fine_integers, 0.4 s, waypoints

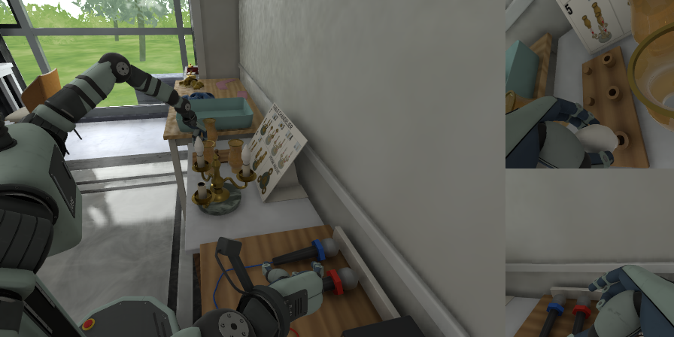R 457 -419 288, 41 72 -57, 87 -49 1, 47, tips 12 -1 104, 12 79 105, 5 37 62, -9 34 55. L 573 421 102, -24 -8 -97, -92 -30 26, 29, tips 13 -18 104, 20 -60 105, 5 -59 105, -8 -34 50. Base. Camera 273 -600 648, 42 72 -55, 87 -50 1
45736,-41887,28753,-20989,-12293,-11071,4677,1238,-144,10435,1245,7936,10531,502,3650,6237,-858,3363,5525,57253,42069,10242,23683,-17128,-2203,2882,1271,-1822,10428,2033,-6014,10543,531,-5914,10533,-827,-3365,5025,0,0,0

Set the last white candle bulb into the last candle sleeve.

45771,-41856,28749,-20989,-12289,-11069,4658,1236,-201,10435,1248,7955,10528,503,3673,6220,-859,3364,5520,55355,40609,16906,22440,-18892,-2453,1449,1363,-3072,10164,1918,-5162,10356,520,-5240,10324,-827,-3418,4804,15,7,3
